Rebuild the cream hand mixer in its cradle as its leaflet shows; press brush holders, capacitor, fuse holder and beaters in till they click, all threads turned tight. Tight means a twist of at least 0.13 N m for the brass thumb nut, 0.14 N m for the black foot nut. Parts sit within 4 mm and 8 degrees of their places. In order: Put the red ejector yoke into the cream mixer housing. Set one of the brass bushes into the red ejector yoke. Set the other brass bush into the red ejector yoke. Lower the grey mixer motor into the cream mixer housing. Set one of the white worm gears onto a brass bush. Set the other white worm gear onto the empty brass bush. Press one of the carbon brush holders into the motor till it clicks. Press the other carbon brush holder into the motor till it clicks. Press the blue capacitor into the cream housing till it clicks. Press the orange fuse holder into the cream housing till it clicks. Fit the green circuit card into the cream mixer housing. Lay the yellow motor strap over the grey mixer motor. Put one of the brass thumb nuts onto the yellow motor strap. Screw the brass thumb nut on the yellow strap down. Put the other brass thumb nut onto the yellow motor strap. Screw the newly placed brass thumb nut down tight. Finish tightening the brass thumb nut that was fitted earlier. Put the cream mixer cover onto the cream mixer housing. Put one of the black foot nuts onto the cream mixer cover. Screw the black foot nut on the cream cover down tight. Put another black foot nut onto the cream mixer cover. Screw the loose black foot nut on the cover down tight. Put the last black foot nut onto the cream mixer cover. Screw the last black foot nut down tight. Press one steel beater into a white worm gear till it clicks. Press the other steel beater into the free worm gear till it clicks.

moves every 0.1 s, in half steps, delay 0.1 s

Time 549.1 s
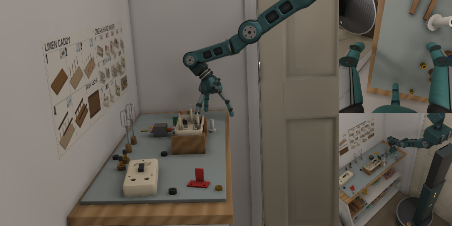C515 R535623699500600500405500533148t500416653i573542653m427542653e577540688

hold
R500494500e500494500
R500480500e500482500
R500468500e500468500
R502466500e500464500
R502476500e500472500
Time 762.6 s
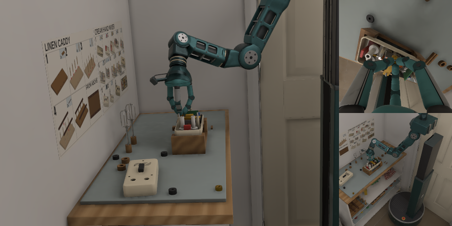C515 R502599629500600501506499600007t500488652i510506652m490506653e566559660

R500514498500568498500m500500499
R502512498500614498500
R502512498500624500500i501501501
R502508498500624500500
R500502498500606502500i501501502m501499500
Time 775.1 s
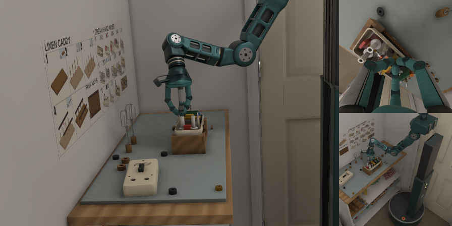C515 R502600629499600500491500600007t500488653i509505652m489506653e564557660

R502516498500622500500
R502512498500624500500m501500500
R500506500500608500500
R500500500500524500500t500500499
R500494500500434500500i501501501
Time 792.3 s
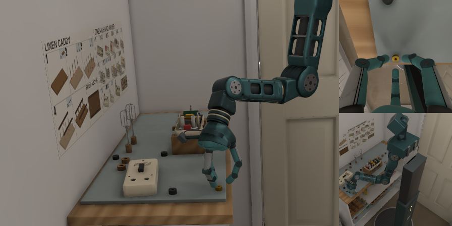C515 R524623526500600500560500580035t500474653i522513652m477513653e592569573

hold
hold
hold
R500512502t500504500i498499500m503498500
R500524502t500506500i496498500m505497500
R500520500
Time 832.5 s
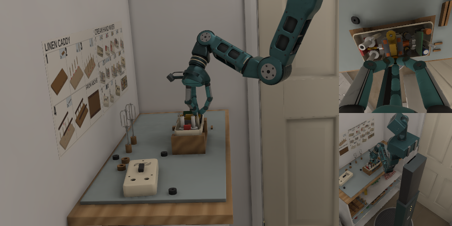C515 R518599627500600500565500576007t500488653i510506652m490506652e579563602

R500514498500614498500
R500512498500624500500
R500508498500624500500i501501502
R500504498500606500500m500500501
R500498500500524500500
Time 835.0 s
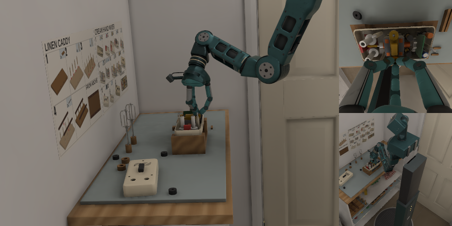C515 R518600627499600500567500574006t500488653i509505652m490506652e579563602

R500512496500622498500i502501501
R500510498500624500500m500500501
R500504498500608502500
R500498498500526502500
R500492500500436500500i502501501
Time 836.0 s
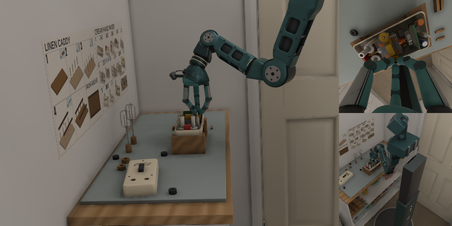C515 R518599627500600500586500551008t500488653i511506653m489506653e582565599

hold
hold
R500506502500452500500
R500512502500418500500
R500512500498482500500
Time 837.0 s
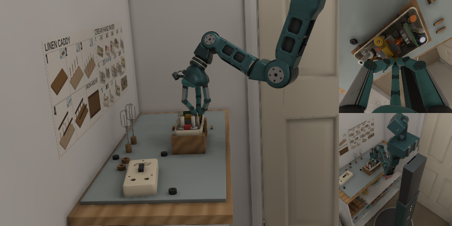C515 R517600627500600500598500520007t500488652i510506652m489507652e585566596

R500498498500524500500i501501502
R500492498500434500500
R500494500500390500500
R500498502500380502500i500500499
R500506502498380502500m499500500
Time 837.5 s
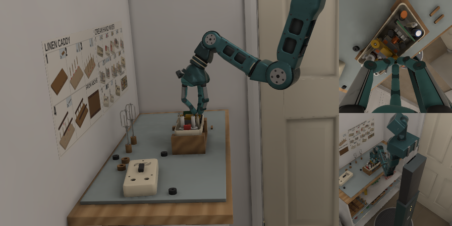C515 R518599627501600500597499523007t500488653i511506654m490506652e585566597

R498510502498396500500
R498512500498478500500
R500514498500568500500
R502514498500614500500
R502512498500624498500
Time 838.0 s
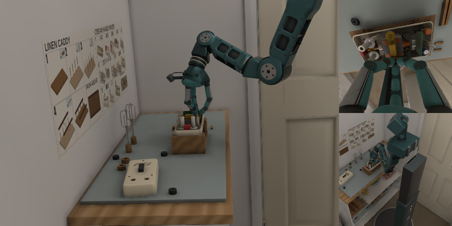C515 R517600627500600500579500561007t500489652i511506652m490506652e581564601

R500508500500624498500i499500501
R500504500500608500500t500499501
R502498500502524500500t500498501i499499500
R502494500502434500500
R500494502500392500500
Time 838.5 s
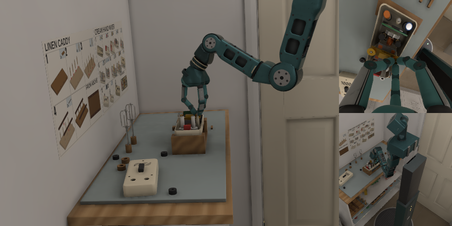C515 R518599627501600500599499484007t500488653i511506653m490506652e587567593

R498498502500382502500
R498506502498380502500t500501500
R498512502498394500500
R498514500500478500500
R498518498500568500500i501501501
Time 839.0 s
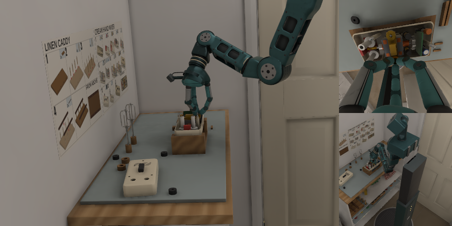C515 R518600627500600500565500576007t500488653i509505652m490506652e579563603

R500518498500614500500
R500516498500624498500t500500499
R500512498498624498500i502501501
R500506500500608500500i502501502
R500498500500524500500t500501500
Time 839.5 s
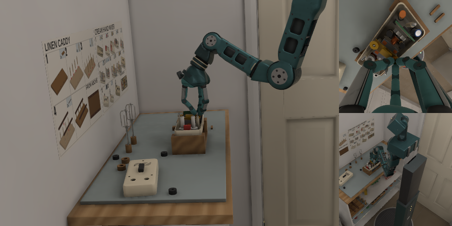C515 R518600627501600500600499498007t500488652i509505651m489506652e586567594

R500492500500434500500
R500494502500390502500i502501501
R498498502500380502500
R498506502500380502500i499500499
R498512502500396502500
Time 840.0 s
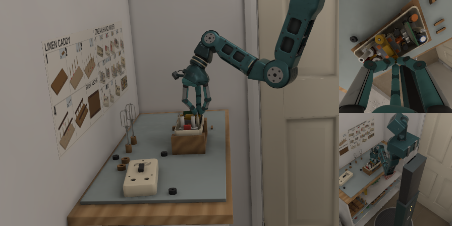C515 R518599627501600500590499545008t500489652i511507653m490506652e583565599

R498514500500478502500
R500516498498570500500t500499501
R500516498500614498500
R500516498500622498500
R500510500500624498500
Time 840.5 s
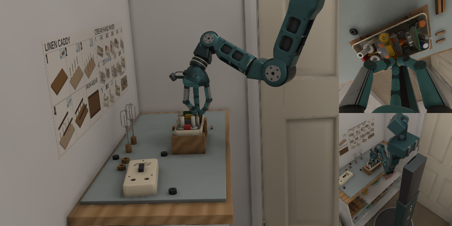C515 R518600627500600500591500542007t500489652i511506652m489506652e583566598

R500504500500608500500t500498501
R500498500500524500500
R502492500500436500500t500497502
R500494502502392500500i499499500
R498498504502380502500t500500501
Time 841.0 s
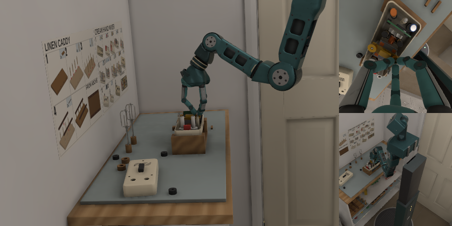C515 R518599627501600499600499501008t500488653i511506652m490506652e586567595

R498506502500378502500t500501499
R498510502498396502500
R498514502498480500500t500501499
R498518498498568498500i501500500
R500516496500614498500i502501501
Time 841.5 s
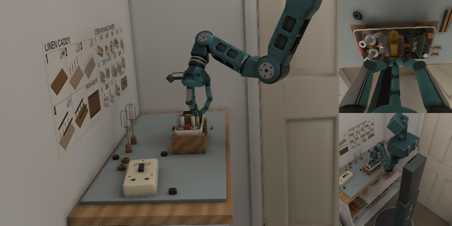C515 R517600628500600500567500574007t500488653i509505651m489506652e579563602

R500514496500622500500i502501502
R500510498500624500500i502501502
R500504500500616500500
R500498500500574500500
R500492498502530500500m501499500
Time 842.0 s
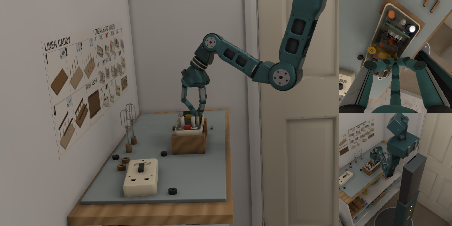C515 R517600627500600499598499478007t500488652i510506652m489506652e587568593

R500492498
hold
R500498500i499500499
hold
hold
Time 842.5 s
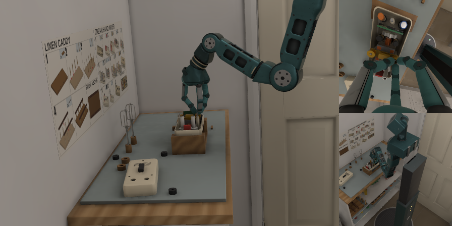C515 R518599627500600500594500466007t500488652i510506652m490506652e587568592

hold
R500500500500486500500t500494500i505503500m495503500
R500500500500468500500t500491500i508505500m492505500
R500498502500454500500
R498498502500446500500
R500500502498442500500
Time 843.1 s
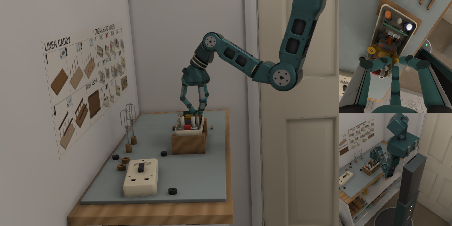C515 R518598627500600500599500486021t500481652i516509652m484509652e587567593

R500500500498442500500
R500498500500442502500
R500498500500442500500
R500500500500442500500
R498500500498440500500
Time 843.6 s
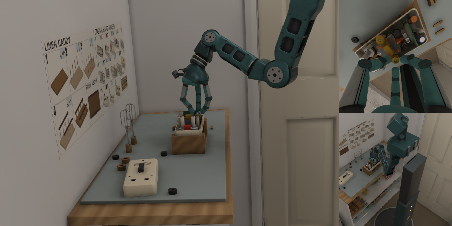C515 R518598627500600500592500539025t500479652i518511652m482510653e583566598

R500500502498440500500
R500498502500444500500
R500498500500454500500
R500502500500468498500
R498508500500482498500
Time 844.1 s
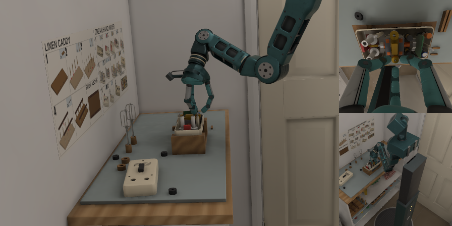C515 R517598627500600500560500580025t500479652i518511652m482510653e578563603

R500516500
R500516500
R500512500
hold
hold
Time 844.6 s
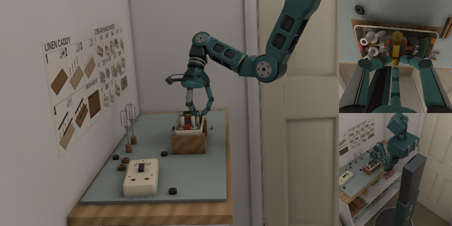C515 R517601627500600500554500584025t500479652i518511652m482510653e577562604

hold
Rt500505500i496498500m504497500
R502500498
Rt500505500
Rt500505500i496498500m505497500
Rt500500499i496498500m505497500
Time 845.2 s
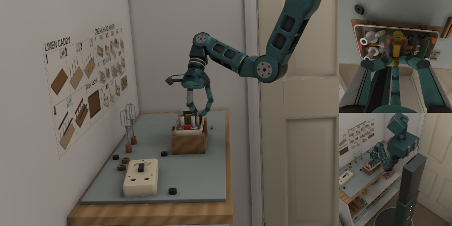C515 R517601627500600500554500584017t500484653i515509652m486508653e577562604

Rt500501500i499500500m501499500
Rt500513493i485491491m516491490
Rt500525486i471483478m529483477
Rt500533478i463478466m537478465
Rt500531479
R500506502t500524482i467481470m532481469
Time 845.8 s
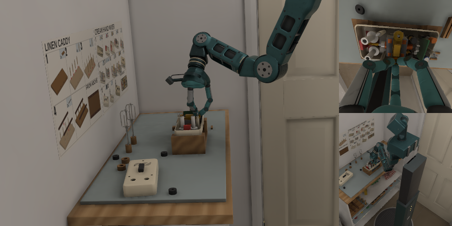C515 R518600627500600500554500584003t500492649i510506650m491505650e577562604

Rm533481469
hold
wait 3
R500506502498520500500
R500506502498536500500
R500506502500528500500
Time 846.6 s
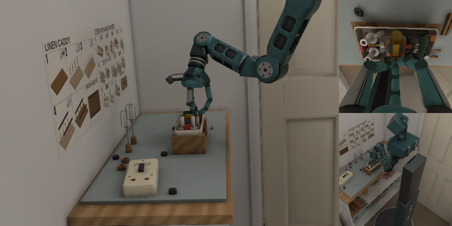C515 R517600627500600500562500579004t500492649i510506650m491505650e578563603

hold
hold
R500506502500532500500
R500506502500562500500
R500506502500572502500
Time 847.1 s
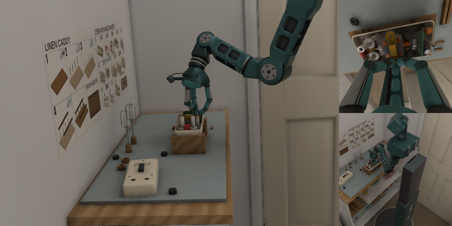C515 R517600627501600500578500563004t500492649i510506650m491505650e580564601

R500506502500574502500
R500506502500574500500
R500506502500574500500
R502506502500576500500
R502506502502570500500
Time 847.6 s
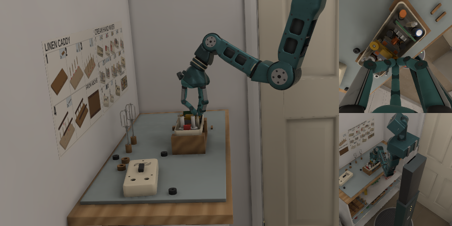C515 R517600627500600499600500501004t500491649i510506650m491505651e586567595

R502506502502544500500
R502506502500518500500
R502506502500506500500
hold
hold
hold
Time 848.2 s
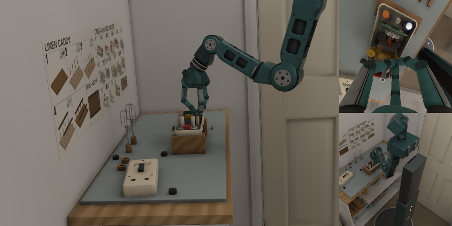C515 R517600627500600500597500476004t500491649i510506650m491505651e587568592

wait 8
R502502502
R502498502t500519487i472484477m528484476
R502492502t500504497i488493492m511494492
R502488502502500500500t500491502i504502500m495503500
R502486500502488502500t500488503i508505502m491505502
R500490500500474502500t500486504i510506503m489506503
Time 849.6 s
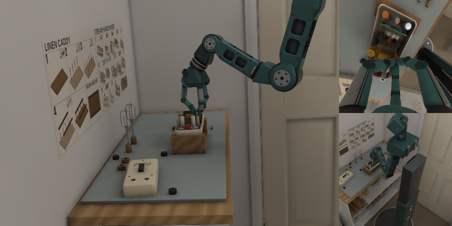C515 R517599627500600500597500477007t500488650i510506650m490506650e587568593

R500498500500460500500t500493502i507504503m493504503
R498500502500450500500t500498501i502501501m497501501
R498500500498446500500t500501500
R500500500498444500500
R500500500500444500500
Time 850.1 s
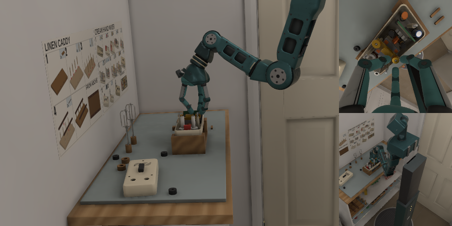C515 R517598627500600500598500518026t500479653i518511653m482511653e585567596

R502498500500446500500
R502498500500446500500
R500498500500446500500
R498500500498446498500
R498500500498448498500
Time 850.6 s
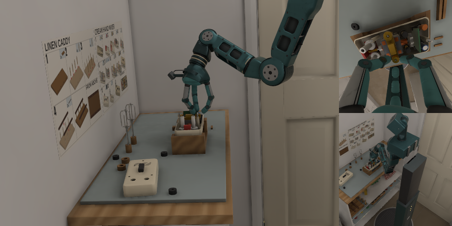C515 R518598627500600500576500564025t500479653i518510653m482511653e581564601

R500498500500458500500
R502500500500468500500
R500508500500482500500
R500516500
R500516500
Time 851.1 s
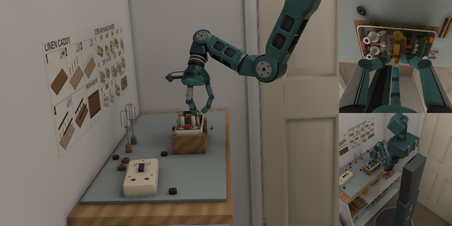C515 R517599627500600500554500584025t500479653i518510653m482511653e577562604

R500512500
hold
hold
hold
Rt500506500i495497500m505497500
hold
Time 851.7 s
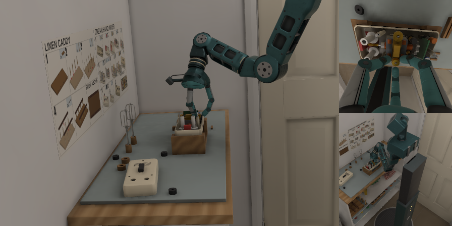C515 R517601627500600500554500584025t500479653i518510653m482511653e577562604

R500500502t500506500i495497500m505497500
Rt500506499i499499499m506497499
Rt500501499m503498499
Rt500513493i484491490m516491490
Rt500522487i472484481m527484480
Rt500524486i470483479m529483478
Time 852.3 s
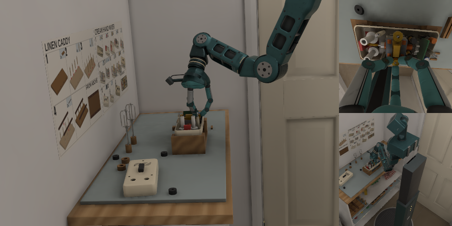C515 R517601627500600500554500584013t500485652i513508652m487507652e577562604

Ri472484480
hold
Rt500519488i475485480m527484479
Ri474485479m528484478
Rt500520487i473484478m529484477
Rt500521486i472484476m529483475
Rm530483475
Rt500522485i471483475m531482474
Rt500523484i470483473m532482472
R502506498498516500500
R502506498498542500500t500524483i468482471m533481470
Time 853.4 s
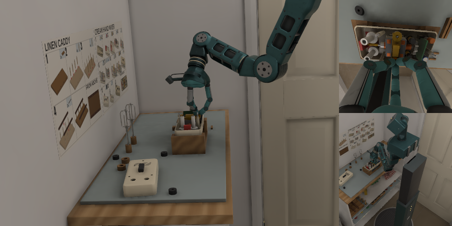C515 R517600628500600500554500584004t500491650i509505650m490506651e577562604

R502506498500562498500
R500506498500570498500t500526482i467481469m534480468
R500506498500570500500
R500506498500570502500
R500506498500572500500
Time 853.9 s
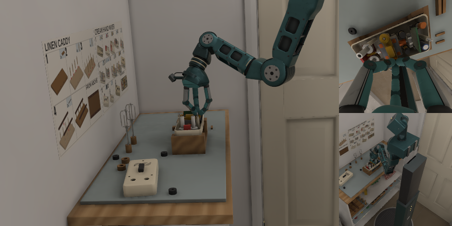C515 R517600627500600500588500548004t500491650i509505650m490506651e583565599

R500506498500572500500
R500508498500572500500
R500508500500572500500
R498508500500556500500
R498508502500530500500
